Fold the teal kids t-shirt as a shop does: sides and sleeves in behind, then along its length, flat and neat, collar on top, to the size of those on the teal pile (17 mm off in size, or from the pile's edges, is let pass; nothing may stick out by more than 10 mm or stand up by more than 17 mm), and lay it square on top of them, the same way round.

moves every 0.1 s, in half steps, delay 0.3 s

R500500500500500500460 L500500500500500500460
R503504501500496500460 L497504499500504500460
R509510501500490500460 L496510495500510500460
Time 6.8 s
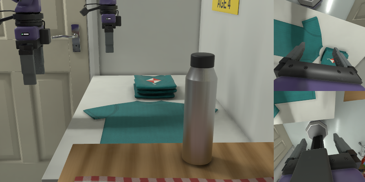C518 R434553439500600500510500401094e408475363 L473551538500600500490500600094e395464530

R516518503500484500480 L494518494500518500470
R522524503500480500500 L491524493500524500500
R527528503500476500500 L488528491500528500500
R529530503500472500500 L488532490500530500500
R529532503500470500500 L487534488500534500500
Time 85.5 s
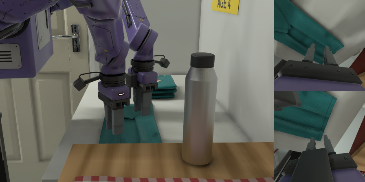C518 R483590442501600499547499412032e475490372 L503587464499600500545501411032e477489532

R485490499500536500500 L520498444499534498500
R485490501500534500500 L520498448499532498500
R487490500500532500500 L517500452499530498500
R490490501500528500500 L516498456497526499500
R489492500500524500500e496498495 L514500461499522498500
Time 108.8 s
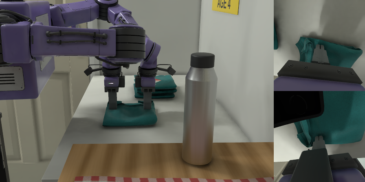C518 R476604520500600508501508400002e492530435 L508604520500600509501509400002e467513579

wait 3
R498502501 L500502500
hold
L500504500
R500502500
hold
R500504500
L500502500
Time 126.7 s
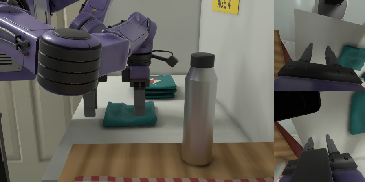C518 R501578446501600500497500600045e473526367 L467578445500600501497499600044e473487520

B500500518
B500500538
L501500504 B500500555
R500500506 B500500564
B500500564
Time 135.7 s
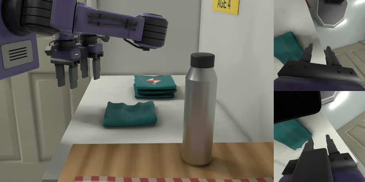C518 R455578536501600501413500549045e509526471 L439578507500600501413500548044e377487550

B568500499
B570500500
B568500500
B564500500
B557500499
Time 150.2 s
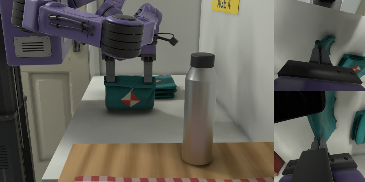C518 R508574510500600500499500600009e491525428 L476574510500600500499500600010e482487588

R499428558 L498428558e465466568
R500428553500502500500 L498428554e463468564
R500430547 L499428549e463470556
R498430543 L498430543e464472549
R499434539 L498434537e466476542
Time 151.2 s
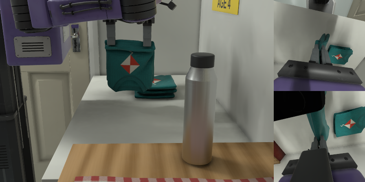C518 R508545531500600500500500600009e499505448 L475544531500600500499500600010e469474613

hold
hold
hold
hold
hold
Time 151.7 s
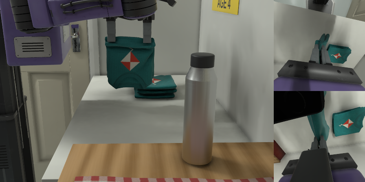C518 R508543532500600500500500600009e499503450 L475542532500600500499500600010e467473615

hold
hold
hold
hold
hold
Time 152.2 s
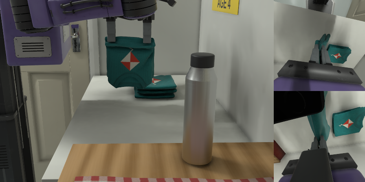C518 R508543532500600500500500600009e499503450 L475542532500600500499500600010e467473615

hold
hold
hold
hold
hold
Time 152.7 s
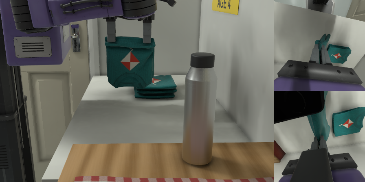C518 R508543532500600500500500600009e499503450 L475542532500600500499500600010e467473615

hold
hold
hold
L499498503500502500500
R504496501500510500500 L505496513500512500500
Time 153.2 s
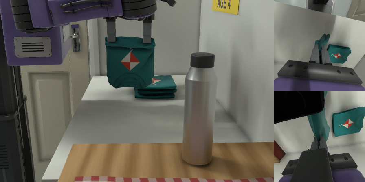C518 R508543532500600500500500600009e499503450 L475542532500600500499500600010e467473615

R511492500500522500500 L509494526498524501500
R513490502497532499500 L516492539498534501500
R516490503497538499500e498480507 L521490546498538501500e492534550
R514490503496540499500e498482507 L522490549498542501500
R514490503498544501500e498478511 L525490551498542501500
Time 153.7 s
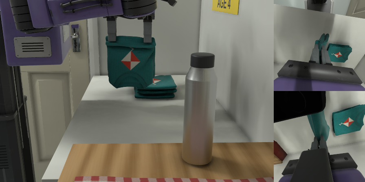C518 R509543532500600500507500600009e499503450 L476542534500600500507500600010e467474616

R514490503496544501500e497476510 L527490552496544501500
R512488504496546501500 L528490554496544501500
R509488507496546501500 L530490555496546501500
R508490510496546501500 L530492555496546501500
R506490511494546502500 L533490556496548501500
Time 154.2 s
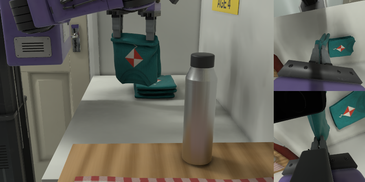C518 R512541533499600498534502594009e499498452 L481540544499600498534502594010e465481627

R506490511495548504500 L535492556497548503500
R505490513495548504500e495474523 L539490556495548504500e484538531
R503490514495550504500e495478523 L539492556496548506500e487538528
R500492517496550506500 L541492555496550506500e489534523
R499492520496550506500 L541492555496550506500e492530518
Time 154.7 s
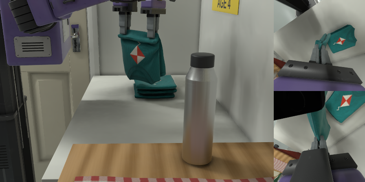C518 R513539535496600495562506578009e498492455 L488538555496600495562506578009e461488636

R497492522496550508500 L544492557496552506500
R496492525496550508500 L546492556496552506500
R495494527494552508500 L546494556496552508500
R494494530494552508500 L547494553496552508500
R493494532497552510500 L546496551497552510500
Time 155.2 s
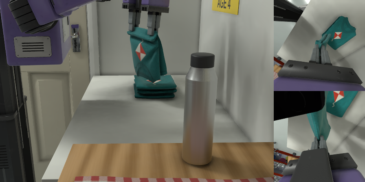C518 R513537538491599494584511553009e497488460 L496536566490599494584511553009e458495640

R491494535497552510500 L546496551499552509500e516514490
R488496538500552511500 L545498550499552509500
R489498540500552511500e496496531 L547496549499552509500
R486498545500552511500e497498529 L547498547500552511500
R487498547500552511500 L547498547500552511500e520486478
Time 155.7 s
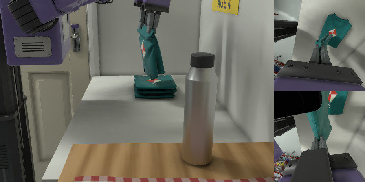C518 R512536545483598496596518520008e495483467 L505535577482598496596518520009e459497640

R486500550500552513500 L546500545502552512500e518474474
R487500552502552512500 L543500544502552512500e519466470
R485502554505552513500 L543500542504552511500e518464468
R487502558504552511500 L542502540504552511500e518466466
R486502560507552513500 L539502539506552511500e518468466
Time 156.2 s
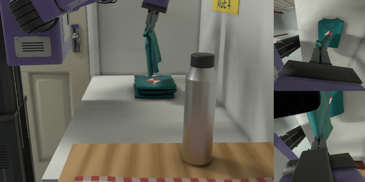C518 R509536554475597504596525485008e494482473 L515535586474597504595526485008e463497637

R486502562507552513500 L537502538506552511500e517470464
R485502565508552512500 L537502538508552510500e517472464
R486504567508552512500 L534504537508552510500e516476467
R486504569508550510500 L534504535508550510500e514480469
R487506571510550509500 L529506534510550509500e511482473
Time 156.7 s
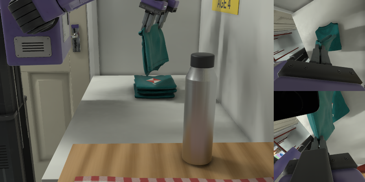C518 R507536566470594517582534454008e493482478 L523535594470594516582534454008e467490630

R490506572510550509500 L527506533510550509500e511490477
R488506572512548509500 L524506532512550509500e508494482
R490506572512548509500 L523506528512548509500e505500490
R490506574513548508500 L521506529511548507500e504498494
R492508573513548508500 L518506527513546506500
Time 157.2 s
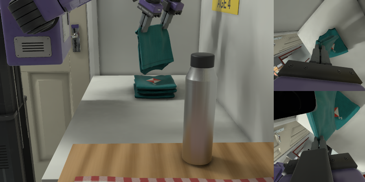C518 R504538579472591532560542432008e492482482 L529537601472590532559543432008e470486624

R493506575515546505500 L516508528513546506500e497498503
R493508575515544505500 L512508528514546503500e493500511
R493508575514544503500 L509508526514546503500
R495506574514544503500 L507506525514544503500
R496506572513544502500 L507506525514542503500
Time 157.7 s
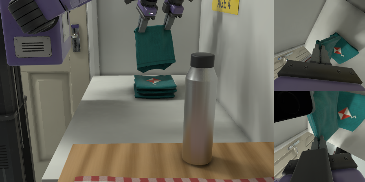C518 R503539592479586546536550421008e490482488 L532538606479586546536550421008e471486622

R498506571515542501500 L505508526513540502500
R498506566515538499500 L504508524511538502500
R498504547511526500500 L502504516509528501500
R497502527
R499500509502506499500
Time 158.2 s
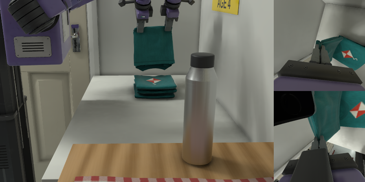C518 R502541608494581559508559420008e484479496 L534540612494581559508559420008e469488627

hold
hold
R500500500
hold
hold
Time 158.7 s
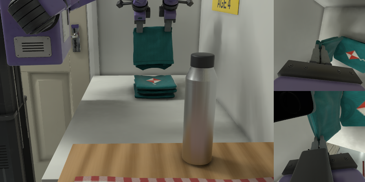C518 R502541613500579562501562421008e481478500 L534540613500579562501562421007e467490630

L500500500
hold
hold
hold
hold
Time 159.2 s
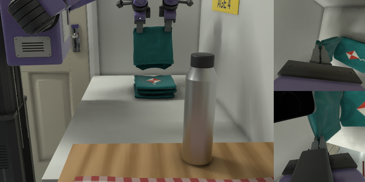C518 R502541613500579561501561421008e481478500 L534540613499579562501562421007e467490630

hold
hold
hold
hold
hold
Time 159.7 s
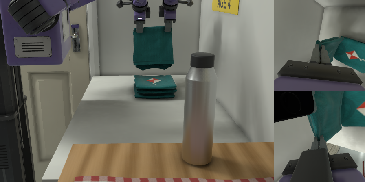C518 R502541613500579561501561421008e481478500 L534540614499579562501562421007e467490630

hold
hold
hold
hold
hold
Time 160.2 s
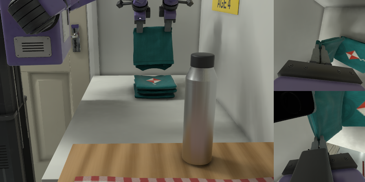C518 R502541613500579561501561421008e481478500 L534540614499579562501562421007e467490630

hold
hold
hold
hold
hold
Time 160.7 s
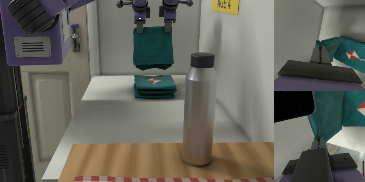C518 R502541613500579561501561421008e481478500 L534540614499579562501562421007e467490630

hold
hold
hold
hold
hold
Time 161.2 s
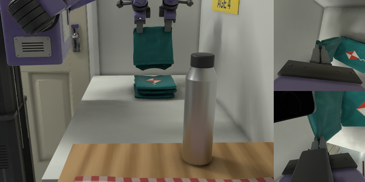C518 R502541613500579561501561421008e481478500 L534540614499579562501562421007e467490630

hold
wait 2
R498514513511502500500 L500514513509502501500
R497528529520502501500 L499528528519502500500
R498544541529502503500 L500544540528502501500
R501552544530502502500 L501552544532500499500
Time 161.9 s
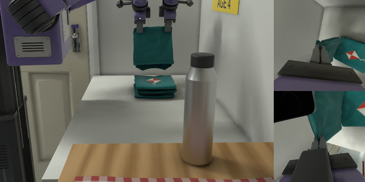C518 R502541613500579562501562421008e481478500 L534540614499579562501562421007e467490630

R502556540530500502500 L502556540530500500500e514518491
R500558530528500501500 L500558530528500501500e516516486
R499554520523500500500 L498554518522500501500
R498548507 L498548507515500501500
R499538492508500499500 L500536494
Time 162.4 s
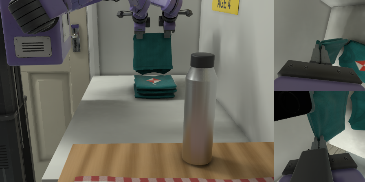C518 R502550621499567574500574433008e484486502 L535549621500567575500575433007e469494629

R499528479 L500528481
R500518466 L499518468
R500512458 L499514456
R501510449 L501512449
R499514445 L501514444e521502465
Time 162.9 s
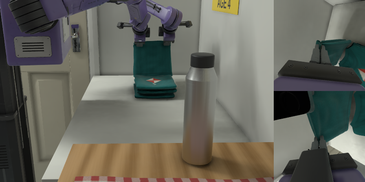C518 R502559621500560580500580440008e488493501 L534557621499560580500580440007e472497626

R501518442 L501516442e523506462
R501522444 L501522442
R501526444503500501500 L501526442502500499500
R499530445504500501500 L501532442504500501500
R501534442 L501534442506500500500
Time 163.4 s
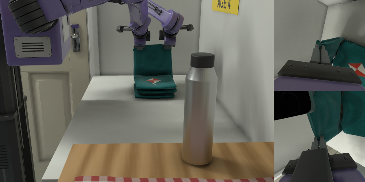C518 R502561611500560580500580440008e490490494 L535560611499560580500580440007e476497620

R501538442506500500500 L502538442
R501540442507500502500 L502542442506502500500
R501544444507500502500 L501546442506502500500e523534445
R501546444507500502500 L501546442506500500500
R501546444506500500500 L501548442506500500500
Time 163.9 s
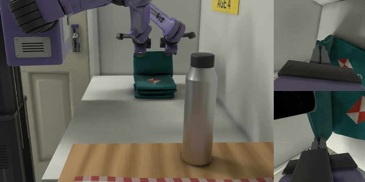C518 R502567601500558581500581442008e494491485 L535566601499558581500581442007e481499610

R499546445506500500500 L501548442506500500500
R499546445506500500500 L501548442
R500546447506500500500 L501546444506502500500
R501544449506500500500 L502544446506502500500
R500542451506500500500 L501542451506502500500
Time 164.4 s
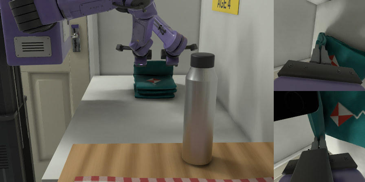C518 R502577589500554584500584446008e499498475 L535576588499554584500584446007e485506598

R501540455506500500500 L502540453506500498500
R500534460 L500536458504500499500
R500530464 L501532461e496540459
R499524468 L501526468e497536467
R499520475 L501522472
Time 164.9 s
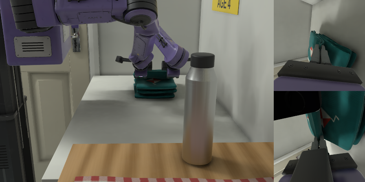C518 R503584580500551586500586449008e501509464 L535584579500551586500586449007e486514585

R500514483
R499508490
L499504496
hold
hold
